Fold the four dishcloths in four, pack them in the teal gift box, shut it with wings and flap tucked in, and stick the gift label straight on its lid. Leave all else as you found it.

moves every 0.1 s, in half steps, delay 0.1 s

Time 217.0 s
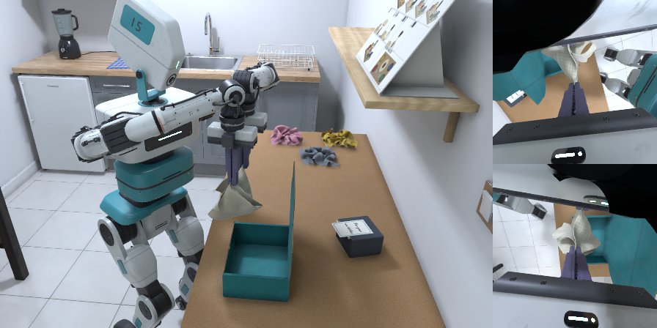C527 R496643504500600500596500471003e427597484 L503643530500600500404500529003e521591601

R478492559502520501500 L496492552502520501500
R480492560500520500500 L496492552502520501500
R480492560500520500500e497478512 L495494551502520501500
R479494557502520501500 L495494551502518501500
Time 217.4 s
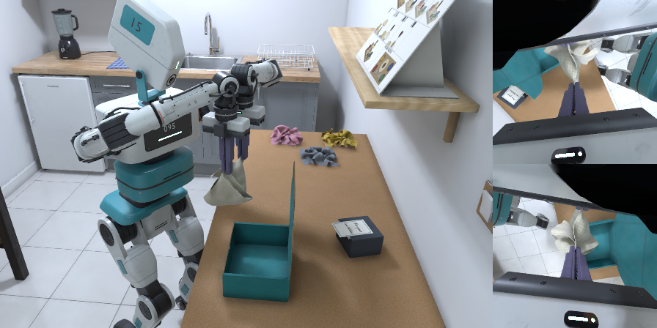C527 R491641517500600500590500457003e426595485 L502641541500600500410500543003e525591611

R480494556502520501500 L496494549502518501500
R484496553502518501500 L497494543500518500500
R486496550500516500500 L497496540500516500500
R486496543500514500500 L497498536502514501500
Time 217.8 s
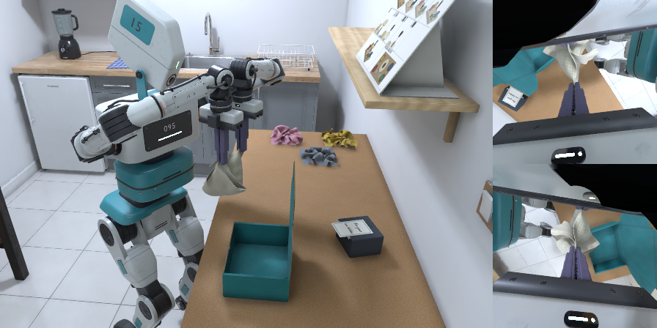C527 R487640529500600500583500444003e426591489 L501639551500600500417500556003e527592619

R489498538500512500500 L498498529502512501500
R491498530502510501500 L500498523500510500500
R495498520502508501500 L498498518500508500500
R496500510
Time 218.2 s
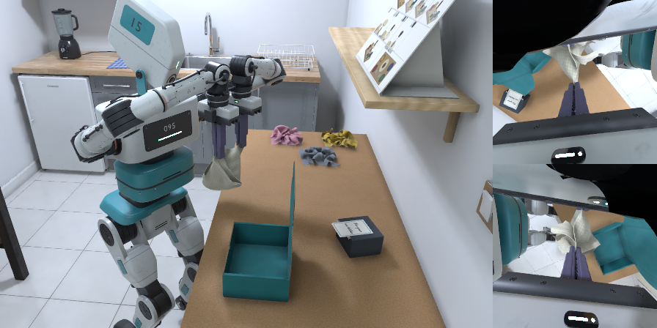C527 R484639538500600500577500437003e427589491 L501639558500600500423500563003e529594625

hold
R500500500
hold
hold
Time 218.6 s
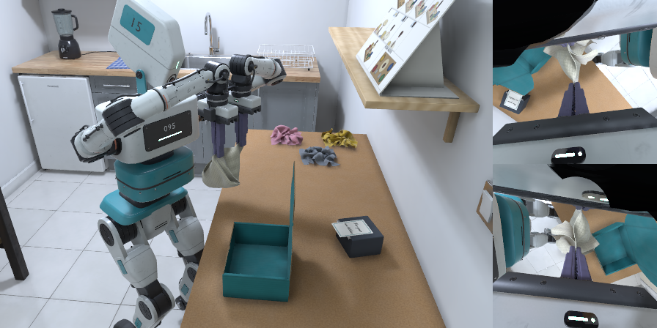C527 R483639539500600500576501435003e427589492 L501639559500600500424500565003e529594625

B500500503
B502500512
B503500525
R502500501 L503500502 B505500539
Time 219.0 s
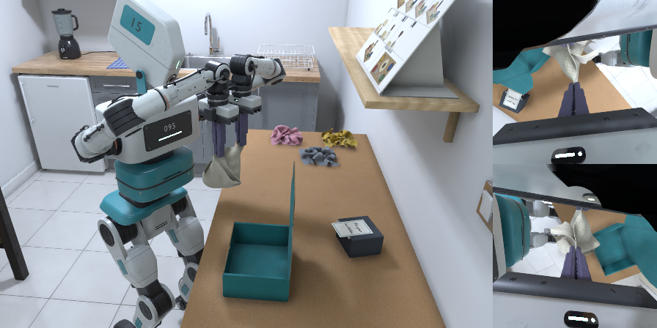C527 R484639540500600500577500437003e429589492 L501639560500600500423500563003e529594627

L502500504 B507500550
R501500503498500499500 B508501559
B508501567
B509501572
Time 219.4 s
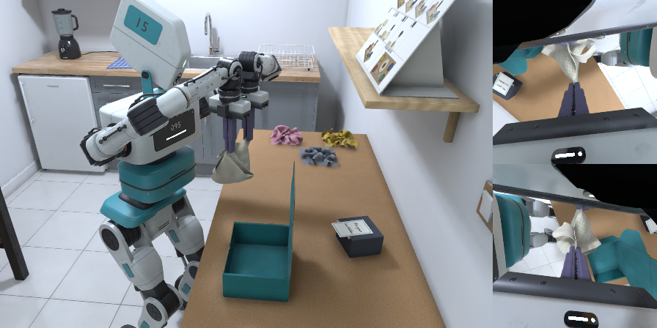C527 R493639549500600500586500448003e446588494 L507639572500600500414500552003e525594642

L499500502 B510500574
B510500574
B509501572
B508501566
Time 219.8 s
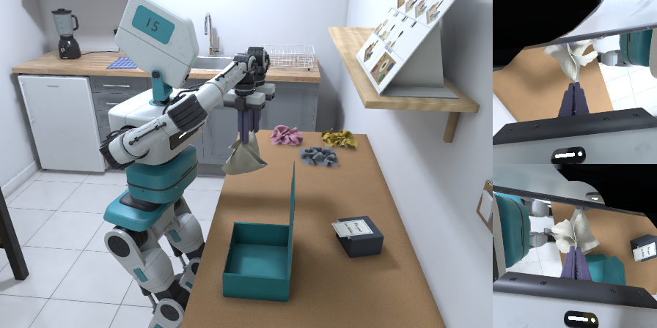C527 R504639566500600500595500469003e470588502 L513639592500600500405500531003e514594664

B507500559
B507500549
B505500538
L501500498 B503500526
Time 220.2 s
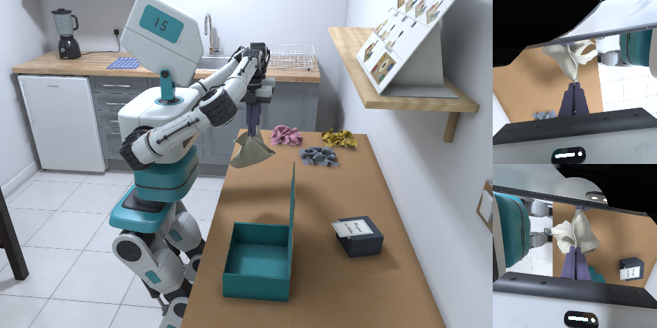C527 R510639582500600500599500487003e488588512 L514639608500600500401500513003e502594679

B501500512
R499500497 L499500497
hold
hold
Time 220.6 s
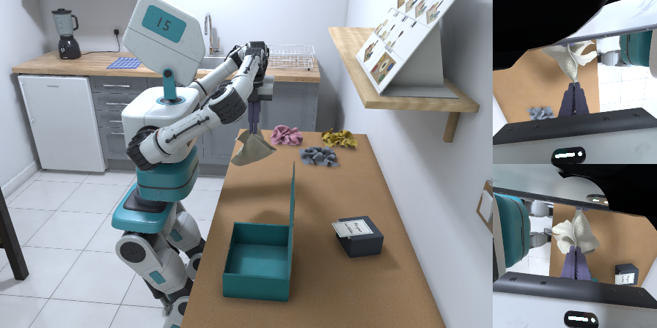C527 R511639586500600500600500491003e493588515 L513639612500600500400500508003e498594683

hold
hold
hold
hold
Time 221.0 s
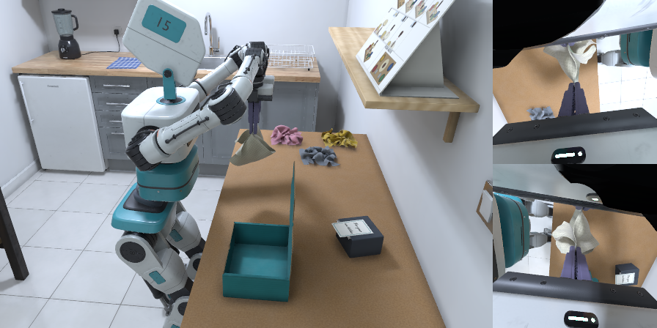C527 R511639586500600500600500491003e493588515 L513639612500600500400500509003e498594682

hold
hold
hold
hold
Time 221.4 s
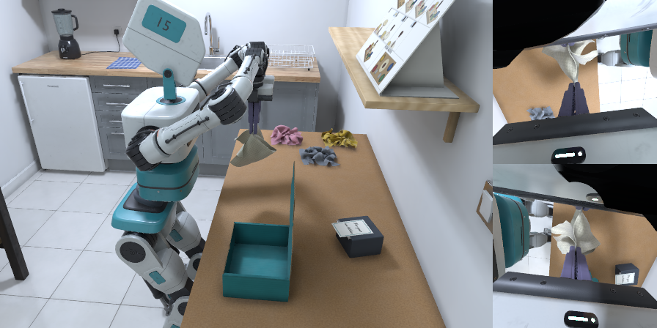C527 R511639586500600500600500491003e493588515 L513639612500600500400500509003e498594682

hold
hold
hold
hold
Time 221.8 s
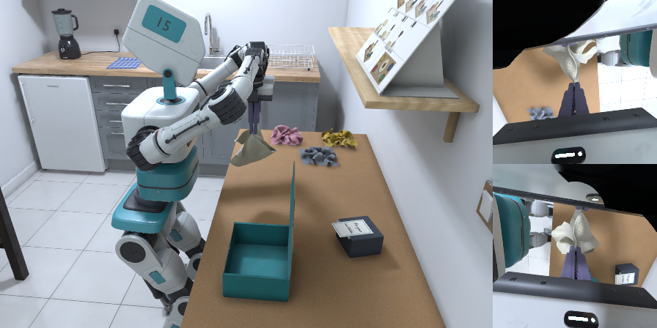C527 R511639586500600500600500491003e493588515 L513639612500600500400500509003e498594682

hold
hold
hold
hold
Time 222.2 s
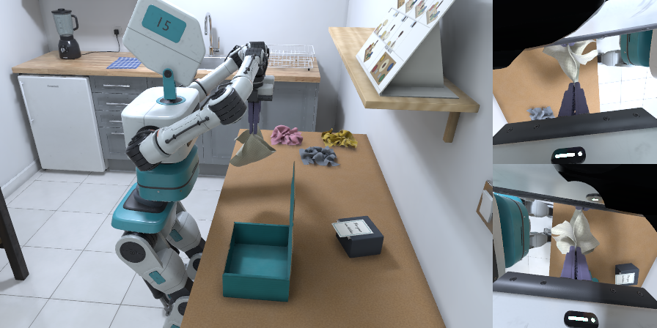C527 R511639586500600500600500491003e493588515 L513639612500600500400500509003e498594682

hold
hold
hold
hold
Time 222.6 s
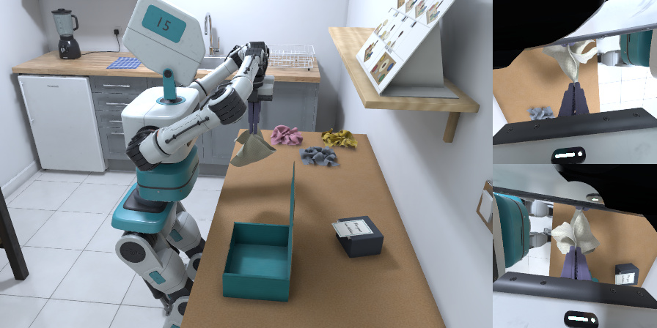C527 R511639586500600500600500491003e493588515 L513639612500600500400500509003e498594682

hold
hold
hold
hold
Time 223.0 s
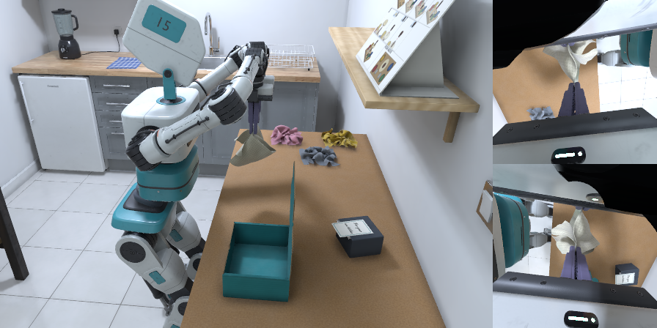C527 R511639586500600500600500491003e493588515 L513639612500600500400500509003e498594682

hold
hold
hold
hold
R500500500500500500517
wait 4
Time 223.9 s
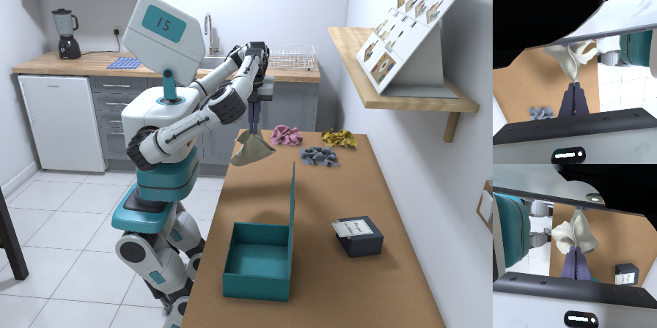C527 R511639586500600500600500491003e493588515 L513639612500600500400500509003e498594682

hold
R500500500500500500520
R501498498
R499498497500500500504
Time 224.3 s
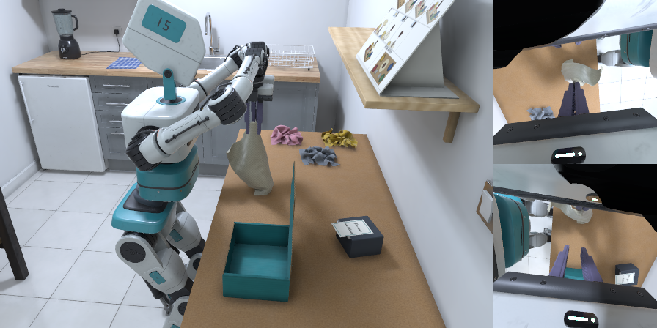C527 R511639586500600500600500491040e493588515 L513639612500600500400500509003e498594682

R500498493503500499500 L500498500
R498498487504500500503 L503496499497500501500
R498496480509500501500 L506490499
R498496473513500498503 L507486500496500500500
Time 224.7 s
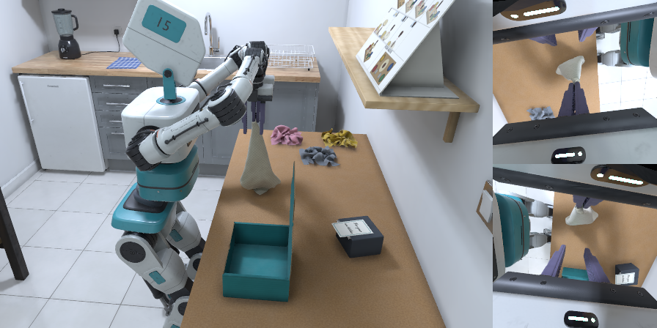C527 R511638584500600502600500491047e492589512 L514638612500600499400500509003e498594683

R498496468514500499500 L509482501493500500500
R497498470514500499500 L512480500493500500500
R499502476517500499500 L513478501490500501500
R500508477520498498500 L514474499490500501500
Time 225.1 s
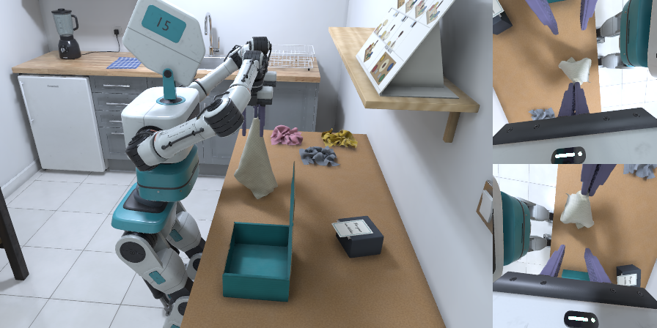C527 R510638578501599512600500491050e491592500 L516635612499600495400500509003e498594684

R503516476520498498500 L514472499490500501500
R507524476522500499500 L515470498490498501500
R509530477526500500500e476548429 L517470499488498500500
R510534476527500498500 L516470500488500500500
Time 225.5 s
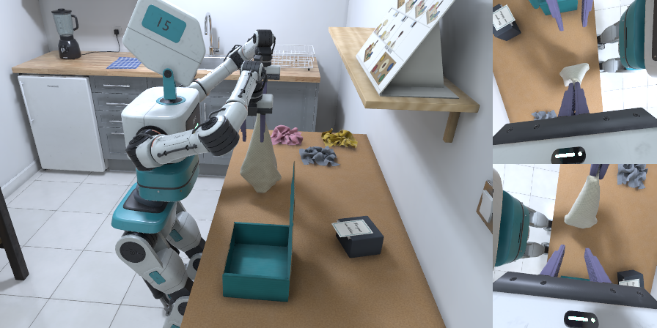C527 R511641573503596528600500492050e488600486 L519629612499599487400500508003e497595685

R511538474527500498500 L516470500488500500500
R512542477527500498500 L516470500488500500500
R513542480527500498500 L516472500490500501500
R513538482527500498500 L514476499490500501500
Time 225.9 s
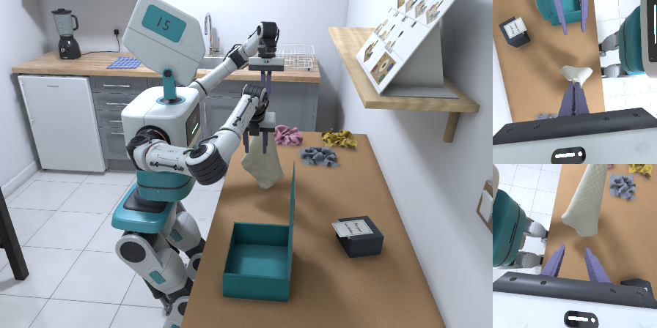C527 R514649568504588547600500492050e480613471 L523622612499597478400500508003e497595686

R512536484524500499500 L513478498492500502500
R509534485520500498500 L512480500493500500500
R509526489514500499500 L509484501494500499500e494494501
R507518493510500499500 L507488500496500500500
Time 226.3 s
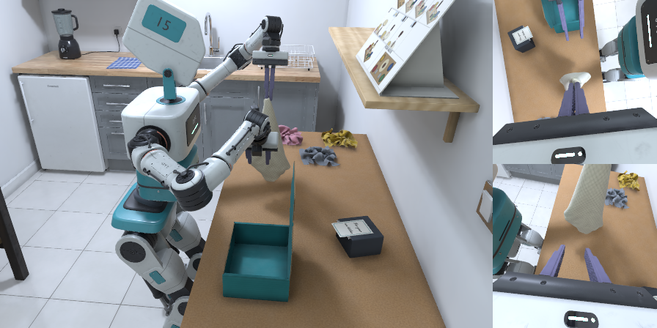C527 R516658564505578562600500492050e472625462 L525617612497596471400500508003e497595686

R505510496507500500500 L504492500
hold
hold
hold
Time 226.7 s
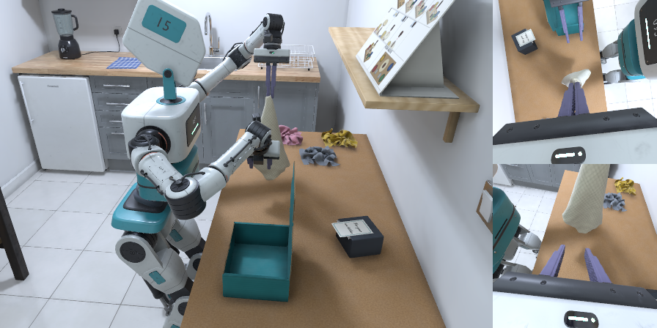C527 R517660563505574567600500492050e469629460 L527615612497595470400500509003e496594686

hold
hold
hold
hold
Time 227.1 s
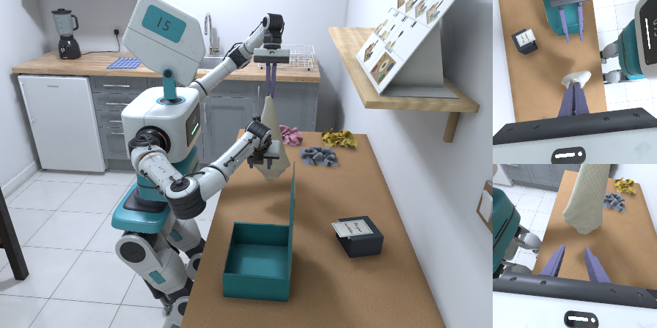C527 R517660563505574567600500492050e469629460 L526615612498595470400500509003e496594686

hold
hold
hold
hold
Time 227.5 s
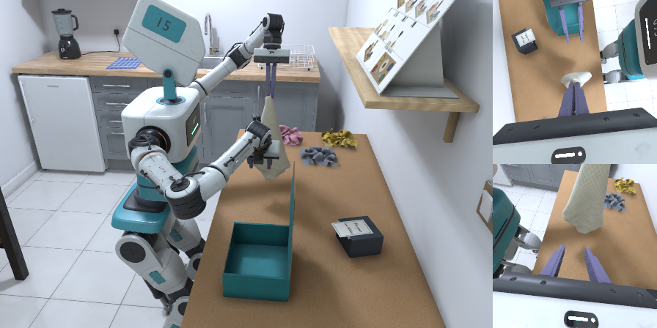C527 R517660563505574567600500492050e469629460 L526615612498595470400500509003e496594686

hold
hold
hold
hold
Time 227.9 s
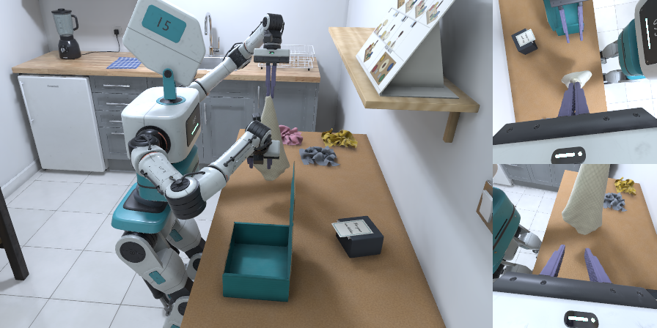C527 R517660563505574567600500492050e469629460 L526615612498595470400500508003e496594686

hold
hold
hold
hold
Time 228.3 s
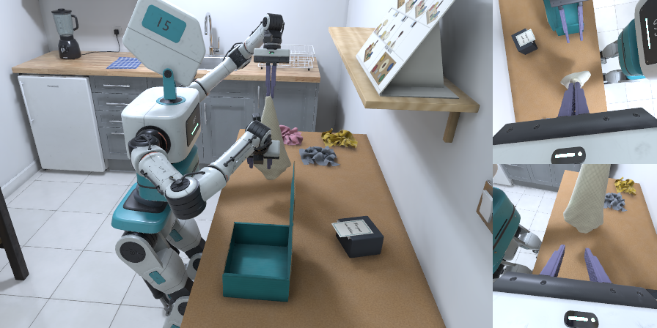C527 R517660563505574567600500492050e469629460 L526615612498595470400500508003e496594686

hold
hold
hold
hold
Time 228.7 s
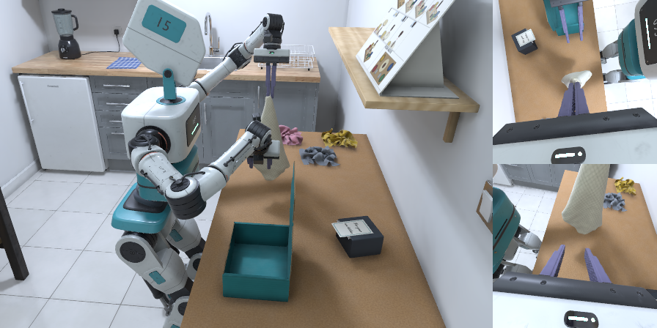C527 R517660563505574567600500492050e469629460 L526615612498595470400500508003e496594686

hold
hold
hold
hold
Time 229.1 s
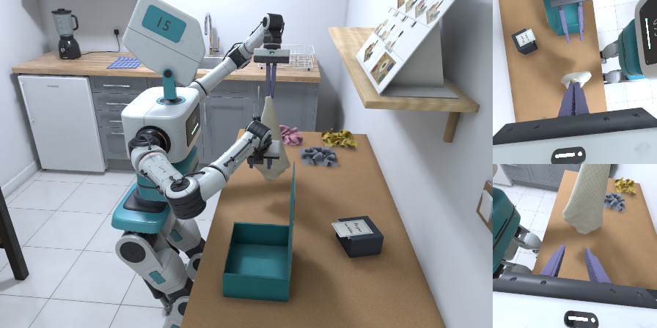C527 R517660563505574567600500492050e469629460 L526615612498595470400500508003e496594686

hold
hold
hold
hold
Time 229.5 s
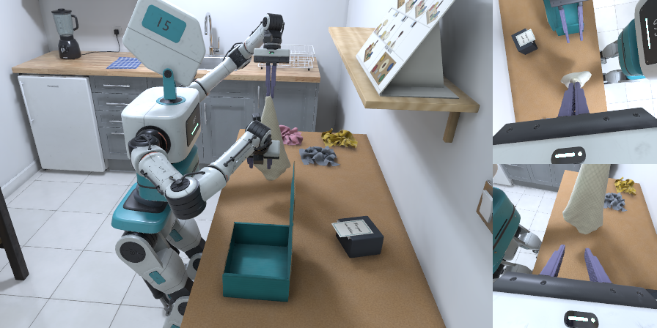C527 R517660563505574567600500492050e469629460 L526615612498595470400500508003e496594686

hold
hold
hold
hold
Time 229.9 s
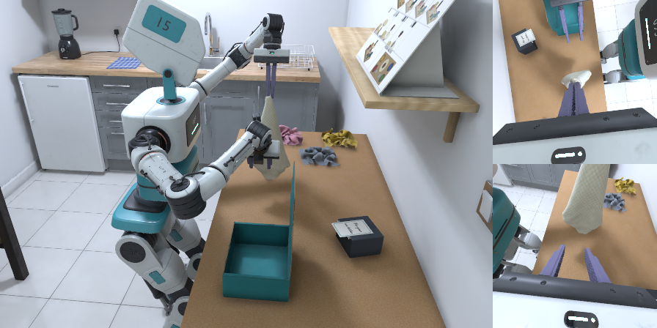C527 R517660563505574567600500492050e469629460 L526615612498595470400500508003e496594686

hold
hold
hold
hold
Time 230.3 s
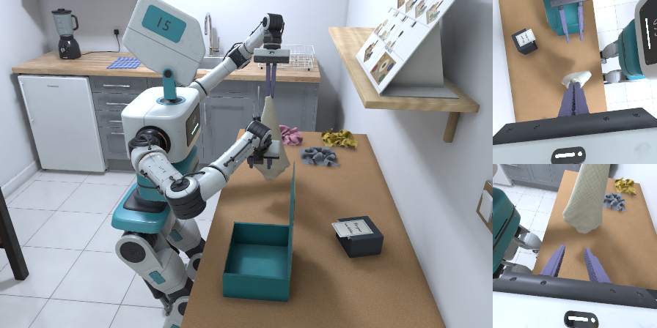C527 R517660563505574567600500492050e469629460 L526615612498595470400500508003e496594686

hold
hold
hold
hold
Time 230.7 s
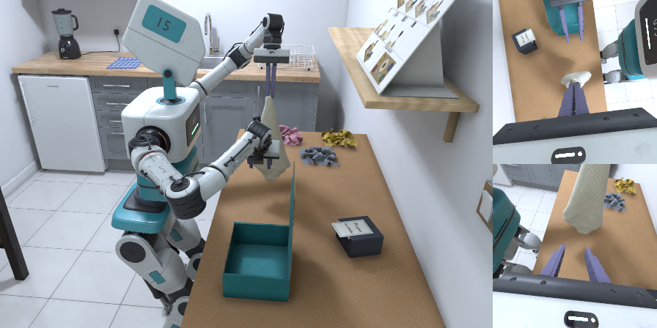C527 R517660563505574567600500492050e469629460 L526615612498595470400500508003e496594686

hold
hold
hold
R501502503501502498500 L500500500499494502500
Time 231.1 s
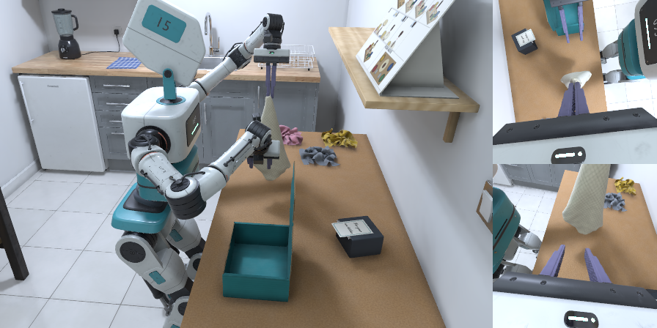C527 R517660563505574567600500492050e469629460 L526615612498595470400500508003e496594686

R501502506503504499500 L500500500500488504500
R503502507503506499500 L502500501500484504500
R505504508503508499503 L503500502500480507500
R505504510506508499500 L505500503500478507500
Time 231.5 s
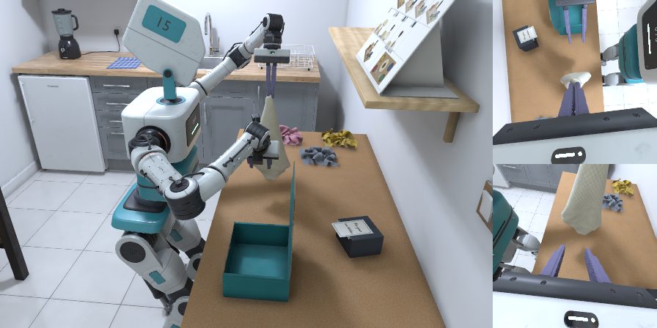C527 R518660564507573568599500489050e469629460 L527615612498595469400498501003e496594686

R505504510506508499500 L508500502500476507500
R505504510506510499500 L512502503502474508500
R506504513507510500500 L516502505501472510500
R508506514508510498500 L518502504501470510500e497492498
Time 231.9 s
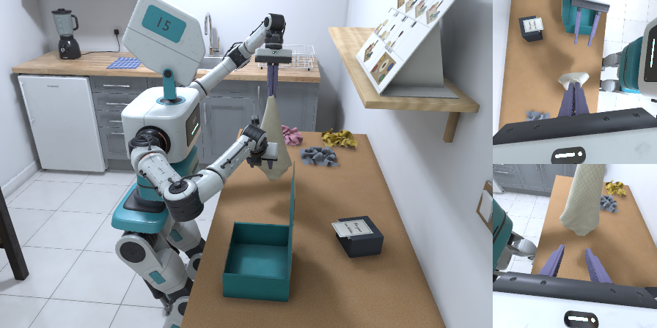C527 R519661566513571570598500483053e468630459 L528615613498595469402492483003e496593686

R508506514507512497500 L520502505501468510500
R508506514507512497500 L520500505501466510500
R507506516508512498500 L520502505501466510500
R509506515508512498500e498496499 L522502506501466510500
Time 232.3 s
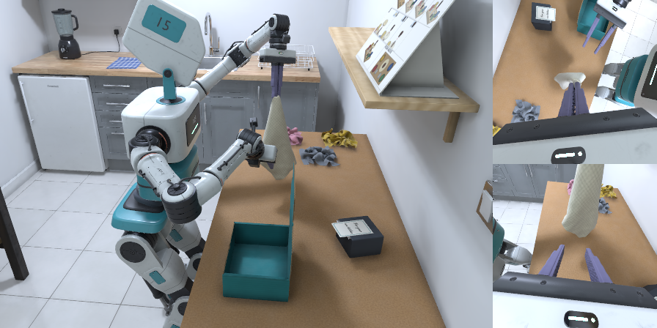C527 R521663569520566572597499474053e467631459 L533616614498595469410485460003e496592685

R509504515507512497503e497494501 L522502506500466512500
R509504515507512497500 L522502506500464512500
R507506516508512498500 L522504506501464510500
R507506516508512498500 L522502506501466510500
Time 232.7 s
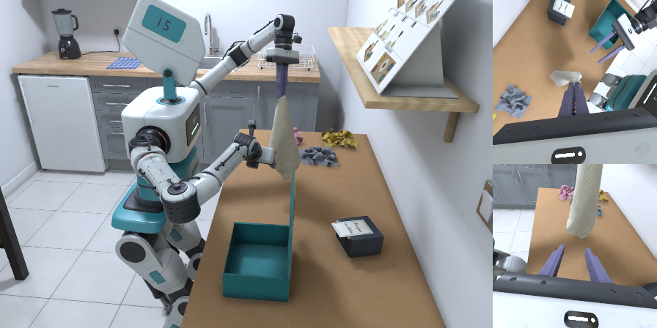C527 R523664573528562573594499465053e466631459 L537616616497595469425477437003e496592684

R508504514507512497500 L520502505501466510500
R509504515506510499500 L518502504503466511500e498490492
R508506514506510499500 L518502504501466510500e498490492
R508506514507510497500 L517502503501468510500e500494493
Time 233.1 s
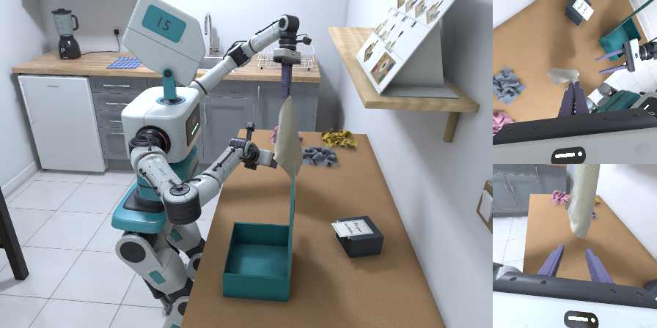C527 R524665576535558574590500457056e467632459 L542617617498595469446473420003e496591682

R507506516507510497500 L516502505501468510500
R508504517507510497500 L516502505501466510500
R511504516505512496500 L516502505500466512500
R510506518506512494500 L517502503500464512500
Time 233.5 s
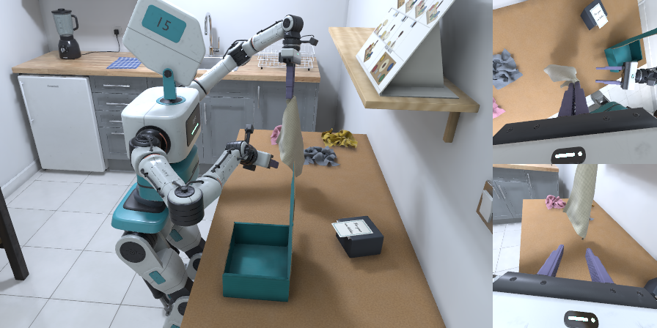C527 R526666579542553574587500451056e469634460 L545617618498595469471470409003e497590681

R510506518508512495500 L517504503502464513500
R510506518508512495500 L517502503502464513500
R512506519506512494500 L517502503501464510500
R512506519506512494500e519530519 L517504503501464510500e498492492
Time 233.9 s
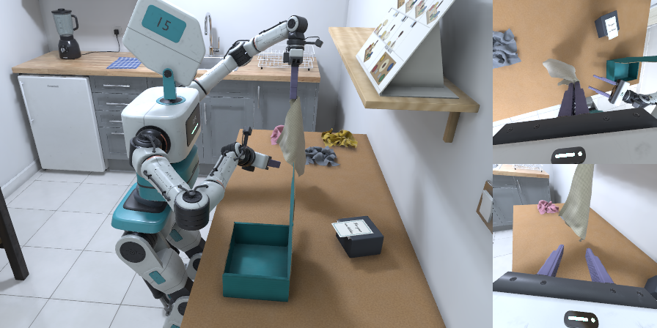C527 R528667583550548572582500443056e473640463 L549618618497595469499469405003e498589678

R512506519508512495500e516530519 L515502502501464510500
R512506519506512494500 L515502502501466510500
R512504519506512494500 L515502502501466510500
R510506518506512494500 L514502504501468510500
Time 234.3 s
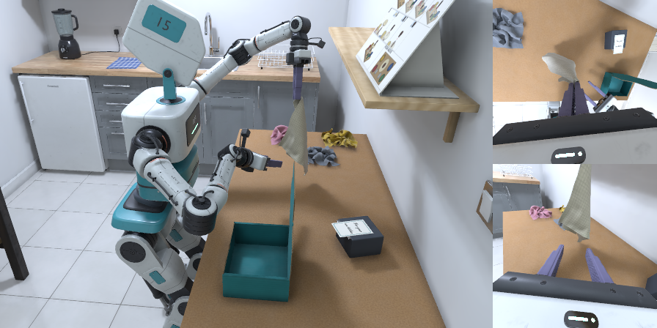C527 R531669588558542569577500436056e477647468 L553618619498595469527471408003e498588677

R511506516506512494500 L512502503501472510500
R509504515506510494500 L511502502499474509500
R509504515506508494500 L509502501500476507500
R508504514505508496500 L506500501501480506500
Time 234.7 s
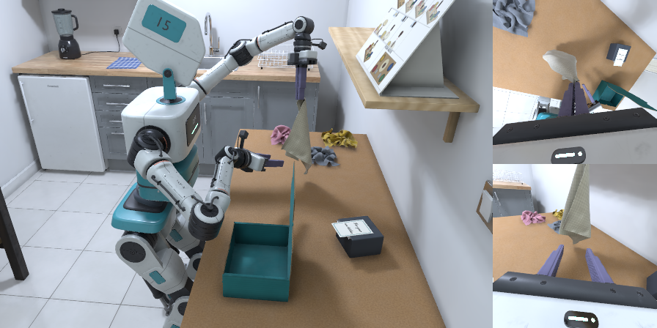C527 R533670592566537566571500429056e479655473 L555619620497595469549474417003e499588675

R508504510505508496500 L504500500501484506500
R506502509502508497500 L504500500500486504500
R506502509502506497500 L504500500500488504500
R504502509502504497500 L503500499501492503500
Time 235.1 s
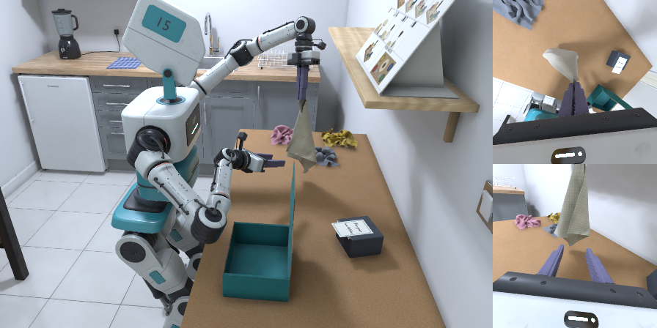C527 R535671594571533563566500425056e480661478 L557619620498595469561477424003e499588673

R501502506 L501500498502494501500
R501502503
R502500501500502500500
hold
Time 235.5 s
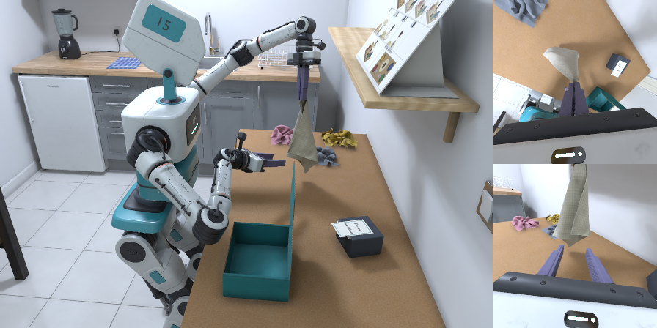C527 R535671595572531562565500424056e481664480 L557619620498595470565478427003e499587673

hold
L500500500
hold
R500500500500500500497
R501496506500504500500
R503492511499512502493
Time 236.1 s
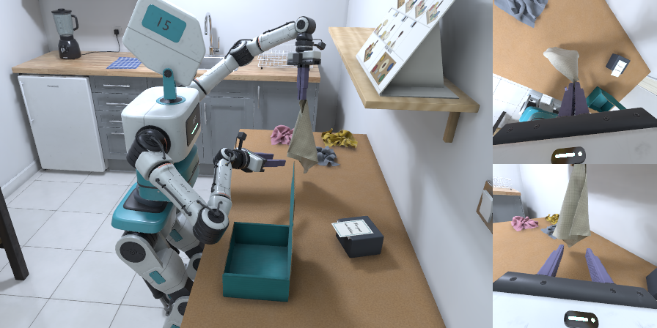C527 R536671595573531561564500423056e481664481 L557619620498595470565478427003e499587673

R503488518498518503500
R504486521498522503496e543508571
R507484523498524503500
R509486524497524505497
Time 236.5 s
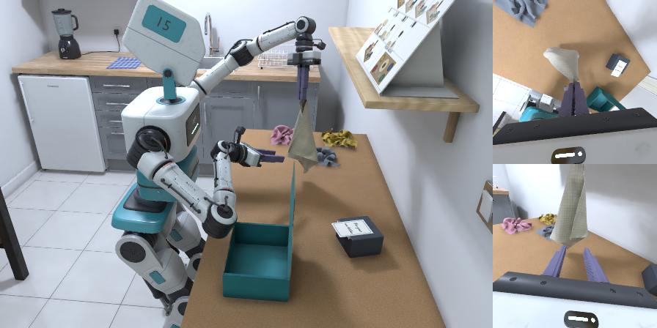C527 R536668599579533552555500416045e488666492 L557619620498595470565478427003e499587673

R508486526497524505500
R507486523498522503496
R508490521499516502500
R508494517499510502500
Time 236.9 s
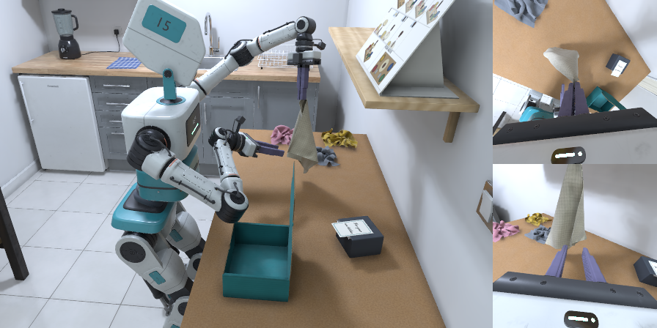C527 R538665604586537537539500408038e495667511 L557619620498595470565478427003e499588673

R511498513 L500500500499500502500
R513502513500502500500
R519506511
R523510512
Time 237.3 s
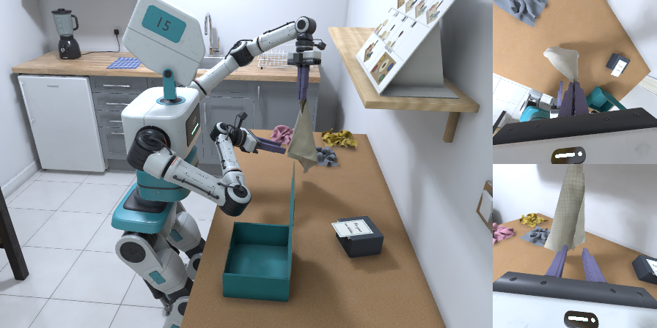C527 R540665608587538532535500406038e497666517 L557619620497595469565478427003e499588673

R524512510
R525512508e502494497
R526512507
R525510506
